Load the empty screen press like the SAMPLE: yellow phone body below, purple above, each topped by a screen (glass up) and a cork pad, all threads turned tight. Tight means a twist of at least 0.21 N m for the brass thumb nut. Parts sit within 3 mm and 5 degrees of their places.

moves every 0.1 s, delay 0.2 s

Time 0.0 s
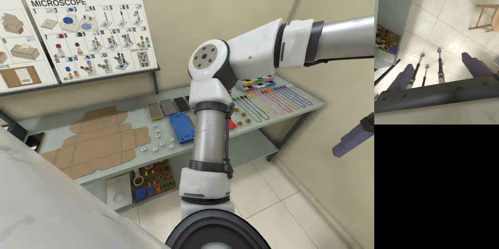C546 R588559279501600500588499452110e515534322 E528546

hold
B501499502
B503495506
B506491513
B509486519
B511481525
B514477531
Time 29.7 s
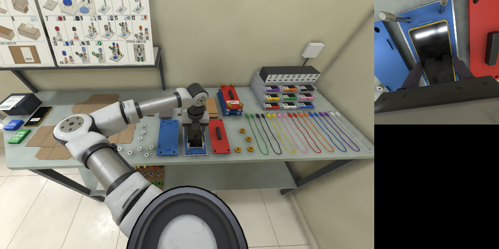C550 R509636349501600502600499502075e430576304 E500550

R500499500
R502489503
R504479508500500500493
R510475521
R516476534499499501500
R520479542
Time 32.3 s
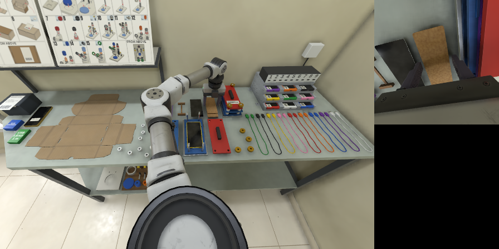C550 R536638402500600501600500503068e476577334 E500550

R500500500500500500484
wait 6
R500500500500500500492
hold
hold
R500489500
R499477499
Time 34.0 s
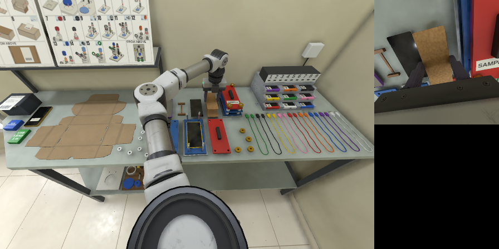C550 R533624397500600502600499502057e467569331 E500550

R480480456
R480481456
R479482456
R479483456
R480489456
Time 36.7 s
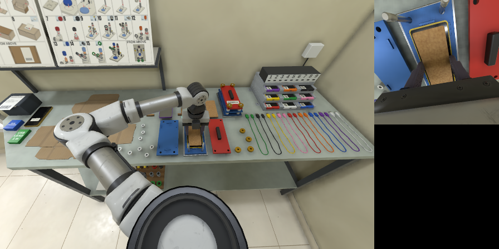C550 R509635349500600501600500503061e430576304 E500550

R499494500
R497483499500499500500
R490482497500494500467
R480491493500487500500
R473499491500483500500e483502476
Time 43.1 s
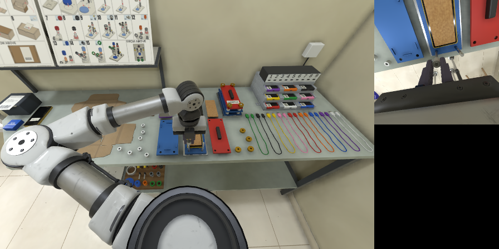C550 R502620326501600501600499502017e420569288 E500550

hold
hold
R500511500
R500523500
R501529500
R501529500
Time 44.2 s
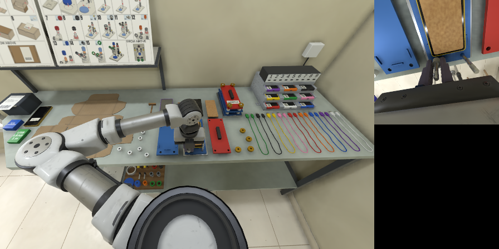C550 R502636326501600501600499502017e420576288 E500550

hold
hold
R500498500
R500489500
R500478500
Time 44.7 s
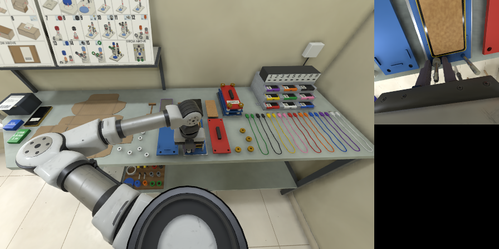C550 R502636326501600501600499502025e420576288 E500550

R500466500
R498458500
R492458500
R484465499499500500507
R471487498
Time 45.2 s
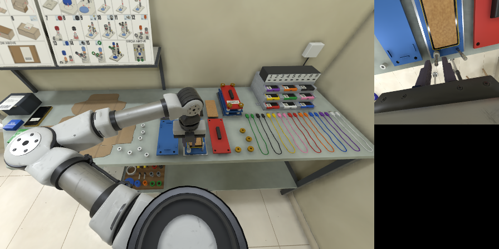C550 R502619326501600501600499502025e420567287 E500550

R460510497
R455521497
R455522497
R455522497
R455522497
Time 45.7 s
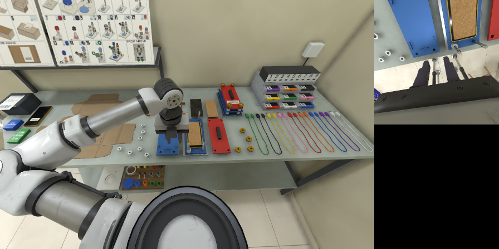C550 R483619325501600501600499502032e412573266 E500550

R457521497
R461519497e499514470
R469515497499499501500e499511477
R478510498
R488505499
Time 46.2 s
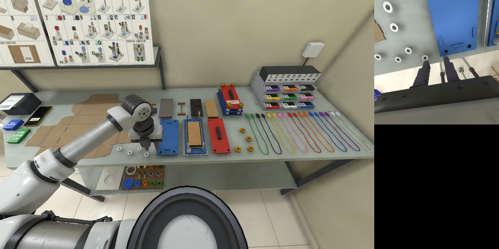C550 R460630324501600500600499502032e410580248 E500550

hold
hold
hold
R499510500
R498520500
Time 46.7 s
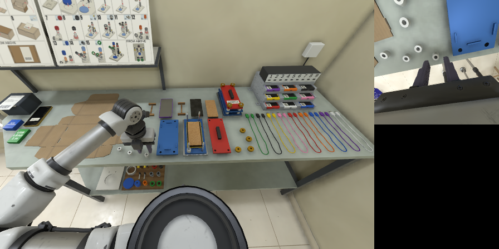C550 R456632323500600500600500503032e410581246 E500550

R499521500
R500516500
R500509500
hold
hold
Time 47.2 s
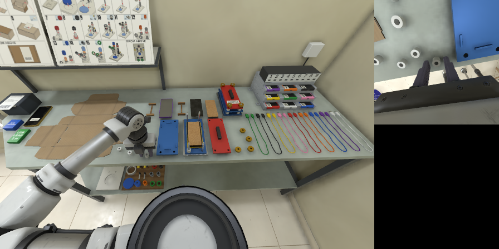C550 R455641323500600500600500503032e410585245 E500550

R500500500501501500478
hold
R500500500500500500500
hold
hold
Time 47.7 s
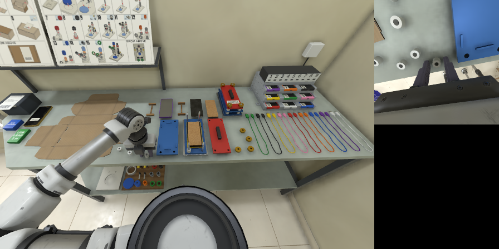C550 R455641323500600500600500502017e410585245 E500550

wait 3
R505492500
R512483501
R525478502
R536478502
R541478502e501492533
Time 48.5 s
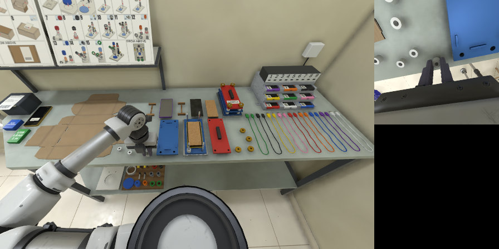C550 R459636323500600500600500503017e410582249 E500550

R543477503
R544476503
R544476503
R544477503
R544479503
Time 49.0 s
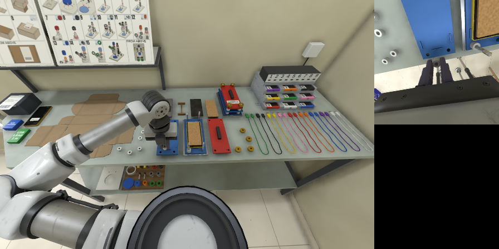C550 R482623325500600500600500503017e413574271 E500550

R546484503
R547490503
R545495503501500499500
R539499503
R526505501
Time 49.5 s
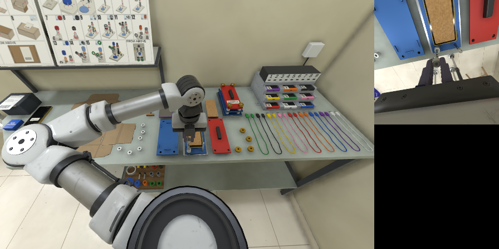C550 R507614326500600500600500502017e425566296 E500550

R514510501
R506507500
hold
R500500500
hold
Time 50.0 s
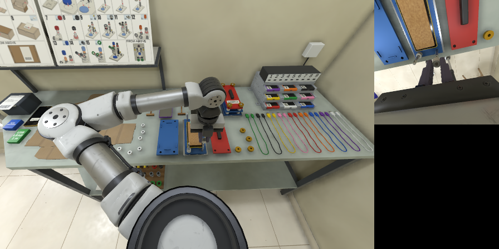C550 R517617327501600501600499502017e430566303 E500550

hold
R500502500
R500503500
R500504500
R500505500
R500505500
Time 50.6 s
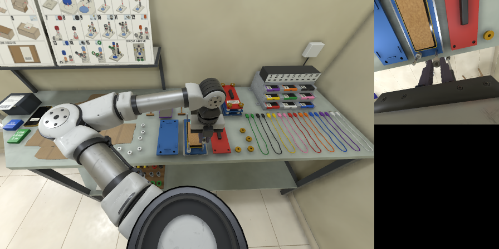C550 R517618327501600501600499502017e430566303 E500550

R500505500
hold
hold
R500500500
hold
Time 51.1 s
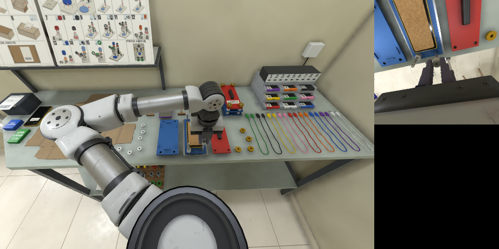C550 R517620327501600501600499502017e430567303 E500550

R500502500
R500511500
R501522500
R501529500
R500529500
R500522500
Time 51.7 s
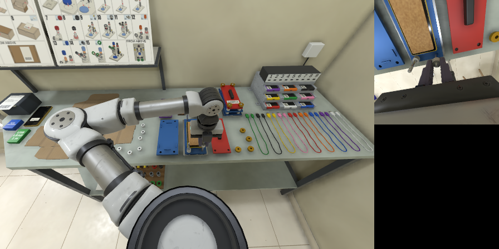C550 R518628327501600501600499502017e430571303 E500550

R500514500
hold
R500502500500500500510
R500500500500500500509
R500500500
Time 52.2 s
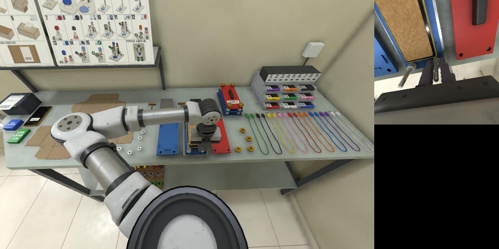C550 R518635327501600501600499502016e430575304 E500550

hold
hold
hold
R500498500
R500488500
R500476500
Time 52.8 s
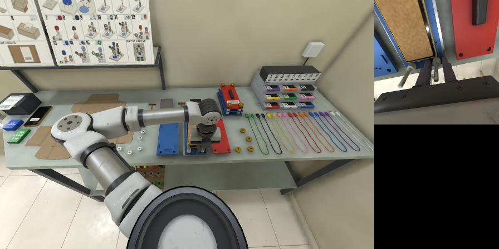C550 R518635327501600501600499502025e430574304 E500550

R500463500
R498455502e500481498
R489458505e495484491
R478468508500500500507e489491483
R466488513e483502475
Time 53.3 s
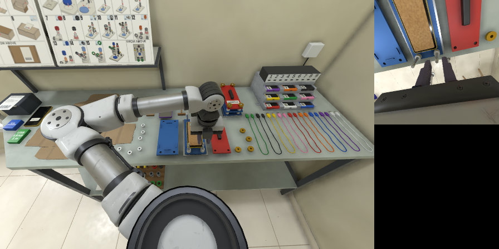C550 R516616328501600501600499502025e429566302 E500550

R457506517
R452515518499500500500
R452515518
R452515518
R452515518
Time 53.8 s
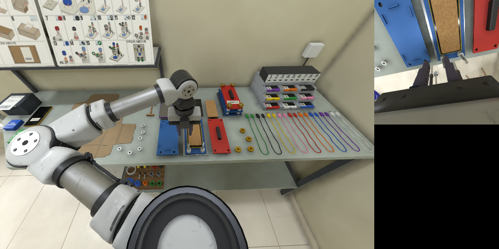C550 R493617336501600500600499502032e419571286 E500550

R452516518
R453515519
R453515519
R453515518500500501500
R454515518
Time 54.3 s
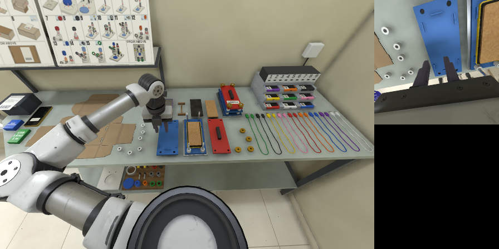C550 R467626346501600500600499502032e414577274 E500550

R456514517
R466511513
R476507509
R488504505
hold
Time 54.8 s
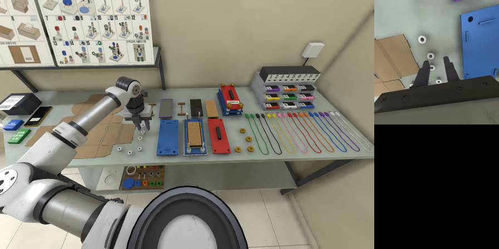C550 R446632354500600500600500502032e413579271 E500550

hold
hold
R499509500
R498519500e500512498
R498521500e501514500
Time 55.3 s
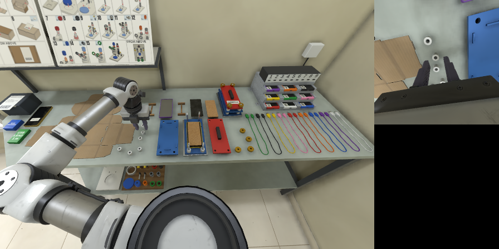C550 R445634355500600500600500502032e413580271 E500550

R500516500
R500509500
hold
hold
R500500500500500500477
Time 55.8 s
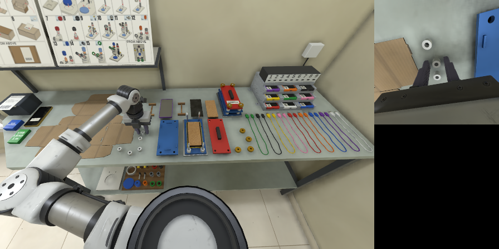C550 R445641355500600500600500503032e413585270 E500550

hold
hold
hold
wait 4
R507491501
R515483504
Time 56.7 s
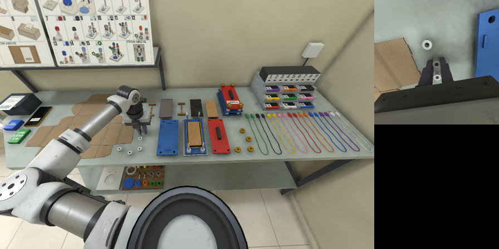C550 R445641355500600500600500503017e413585270 E500550

R528480509
R540481513
R547481514
R548480514
R548480514
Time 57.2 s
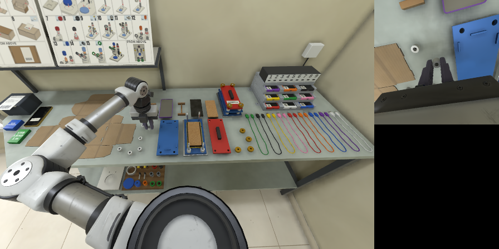C550 R459632359500600500600500502017e417579282 E500550

R547480515
R547480515e521492535
R547480515
R545482514
R540484512
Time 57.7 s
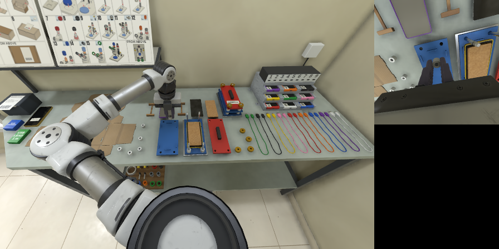C550 R485621367500600500600500502017e428573301 E500550

R529494509501500499500
R517503505
R507505502
hold
hold
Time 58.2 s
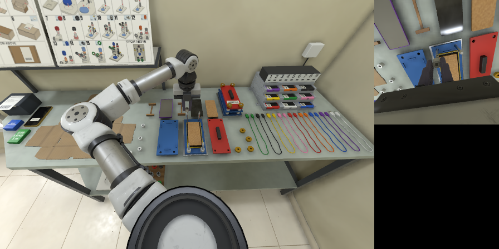C550 R501617371501600501600499502017e436571310 E500550

R498500500
R498502501
R498504500
R499505500
R500505500
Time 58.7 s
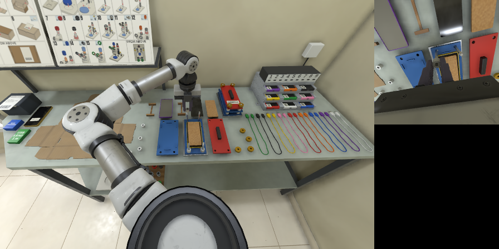C550 R501618371501600501600499502017e435572310 E500550

R500506500
hold
hold
hold
R501511500
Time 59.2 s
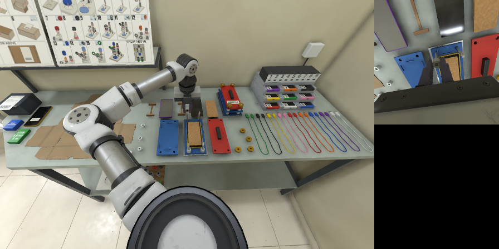C550 R501620371501600501600499502017e435573309 E500550

R501523500
R500530500
R500530500
R501523500
R500514500
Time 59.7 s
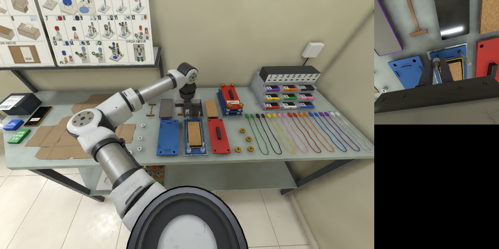C550 R501632372501600501600499503017e435578309 E500550

R500506500
R500502500500500500510
R500500500500500500508
hold
hold
hold
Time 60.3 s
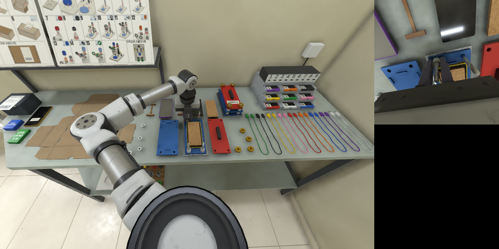C550 R501636372501600501600499503017e435580309 E500550

hold
R500498500
R500489500
R500477500
R500464500
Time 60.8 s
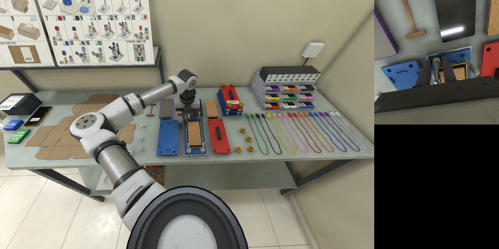C550 R501634372501600501600499503025e435579309 E500550

R499455500e502479501
R491457496e497483496
R481466492499500500507
R468488486
R459509481
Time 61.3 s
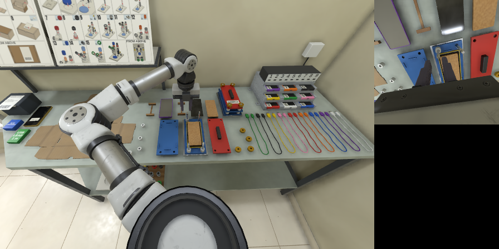C550 R497614370501600501600499502025e433571307 E500550

R456518479
R456518479
R456518479
R456518479
R455518479
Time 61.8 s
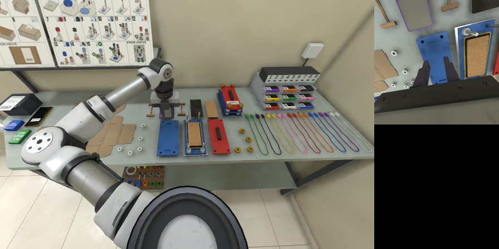C550 R474621359501600500600499502032e419576287 E500550

R456517480
R457517480
R461516481
R469512485500500501500e495510475
R478509490e497507483
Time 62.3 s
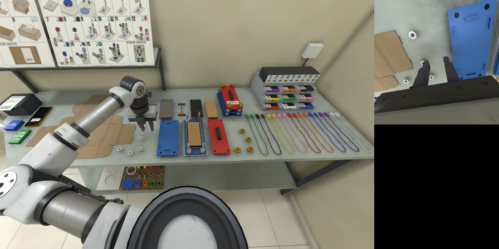C550 R450631348501600500600499502032e412581266 E500550

R489505495
R496501499
hold
hold
R499510500
R498519499
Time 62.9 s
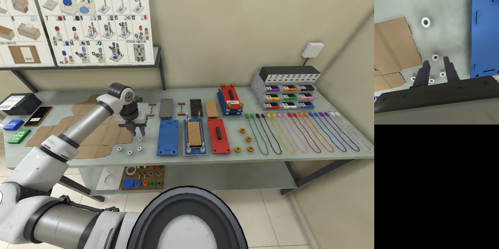C550 R444632345500600500600500502032e411582262 E500550

R498521499
R499516500
R500510500
hold
hold
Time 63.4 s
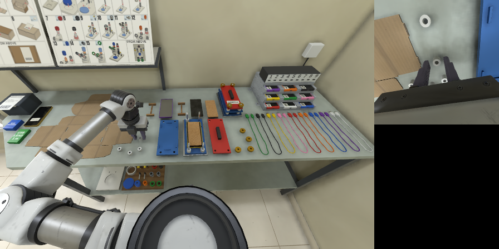C550 R443641345500600500600500503032e411586261 E500550

R501499500500500500478
hold
R500500500
hold
hold
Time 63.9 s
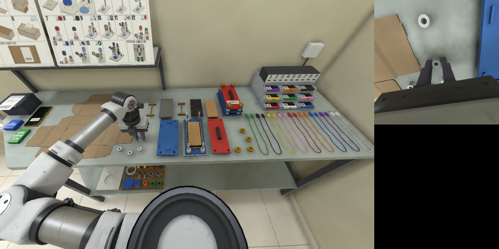C550 R444641345500600500600500503017e411586261 E500550

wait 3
R506492502
R513485505
R526483510
R537485514
R543486516e509497535
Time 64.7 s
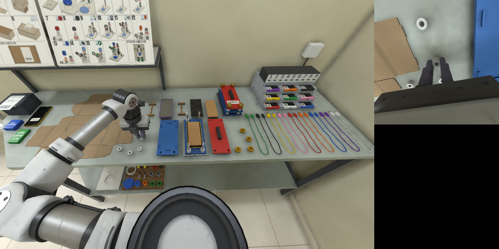C550 R447637347500600500600500503017e412583266 E500550

R545486516
R546486517
R545485517
R545485517
R545485517
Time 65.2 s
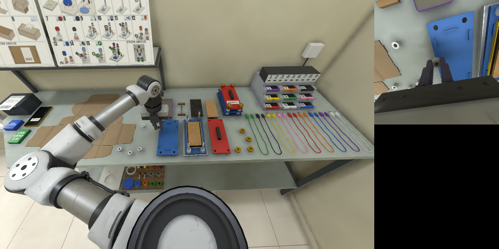C550 R471629356500600500600500503017e419580286 E500550

R545486516
R545486517
R545485517
R545485517
R542486516
